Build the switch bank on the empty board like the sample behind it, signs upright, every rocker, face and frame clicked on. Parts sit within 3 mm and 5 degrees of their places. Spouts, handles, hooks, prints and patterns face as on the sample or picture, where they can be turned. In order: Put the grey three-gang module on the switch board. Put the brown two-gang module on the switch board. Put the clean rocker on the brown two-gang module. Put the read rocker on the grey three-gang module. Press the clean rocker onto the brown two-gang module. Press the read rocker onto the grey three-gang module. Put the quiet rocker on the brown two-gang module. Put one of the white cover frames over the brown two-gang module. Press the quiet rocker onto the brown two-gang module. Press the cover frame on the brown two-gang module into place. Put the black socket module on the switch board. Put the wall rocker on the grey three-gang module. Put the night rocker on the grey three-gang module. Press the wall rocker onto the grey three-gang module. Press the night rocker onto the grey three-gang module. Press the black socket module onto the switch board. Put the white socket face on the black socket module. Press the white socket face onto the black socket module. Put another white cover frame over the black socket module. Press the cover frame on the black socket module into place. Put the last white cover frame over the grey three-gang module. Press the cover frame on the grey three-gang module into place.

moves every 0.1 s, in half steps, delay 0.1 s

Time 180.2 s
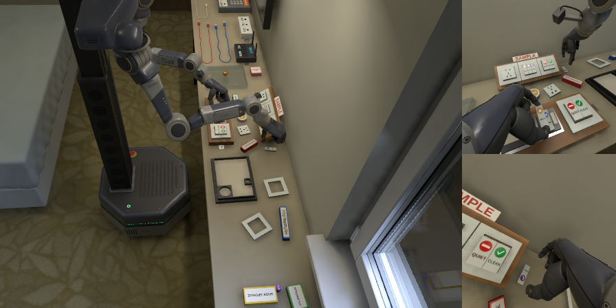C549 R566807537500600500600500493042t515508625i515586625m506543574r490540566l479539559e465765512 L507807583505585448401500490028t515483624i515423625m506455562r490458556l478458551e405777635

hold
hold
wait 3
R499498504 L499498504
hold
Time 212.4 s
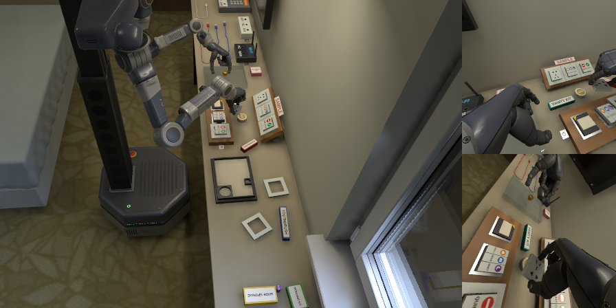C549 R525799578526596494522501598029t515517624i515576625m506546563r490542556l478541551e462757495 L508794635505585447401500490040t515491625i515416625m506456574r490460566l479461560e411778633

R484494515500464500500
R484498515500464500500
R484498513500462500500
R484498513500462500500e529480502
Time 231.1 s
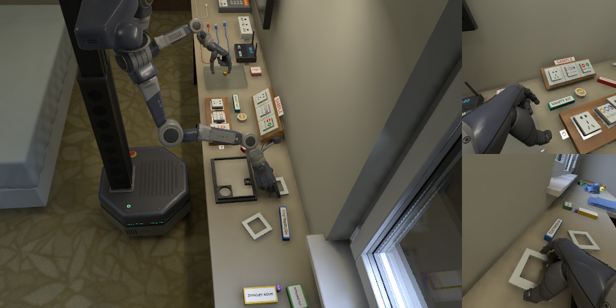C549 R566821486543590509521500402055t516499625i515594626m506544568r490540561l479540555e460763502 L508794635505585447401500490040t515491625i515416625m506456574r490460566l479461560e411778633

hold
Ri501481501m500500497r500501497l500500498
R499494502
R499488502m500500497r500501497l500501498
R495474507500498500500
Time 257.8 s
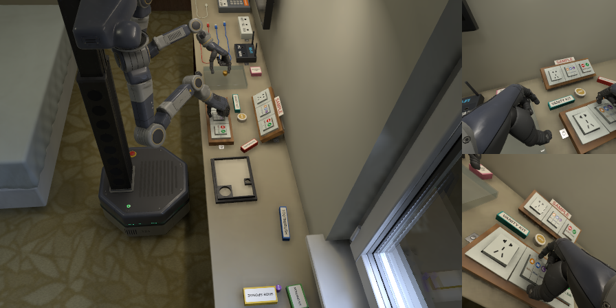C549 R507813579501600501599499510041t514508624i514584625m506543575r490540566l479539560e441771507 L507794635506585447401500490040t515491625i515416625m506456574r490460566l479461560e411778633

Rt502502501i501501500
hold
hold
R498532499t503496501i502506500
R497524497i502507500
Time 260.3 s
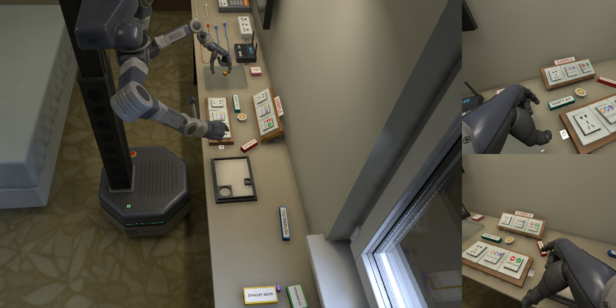C549 R501789531495585553600500510070t515489624i515604624m506543575r490540566l479539560e441689464 L507794635505585447401500490040t515491625i515416625m506456574r490460566l479461560e412778633

hold
hold
hold
hold
R497498503
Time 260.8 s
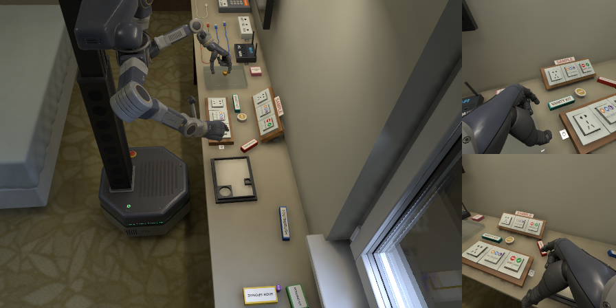C549 R501789531495585553600500510070t515489624i515604624m506543575r490540566l479539560e441689464 L508794635505585447401500490040t515491625i515416625m506456574r490460566l479461560e412778633

hold
hold
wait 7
R499500502
hold
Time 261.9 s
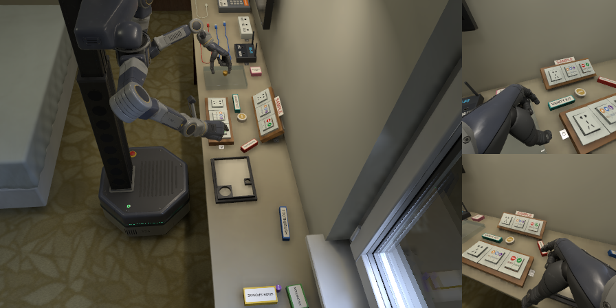C549 R501789531495585553600500510070t515489624i515604624m506543575r490540566l479539560e441690464 L507794635505585447401500490040t515491625i515416625m506456574r490460566l479461560e412778633

hold
hold
hold
hold
hold
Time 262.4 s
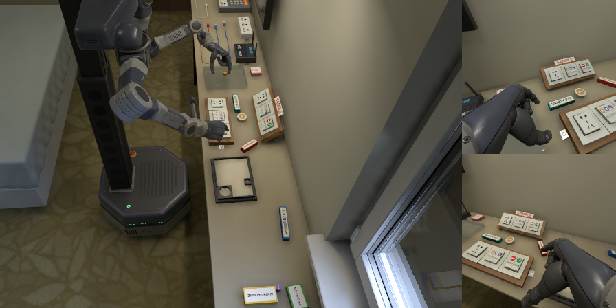C549 R501789531495585553600500510070t515489624i515604624m506543575r490540566l479539560e441690464 L508794635505585447401500490040t515491625i515416625m506456574r490460566l479461560e412778633

done
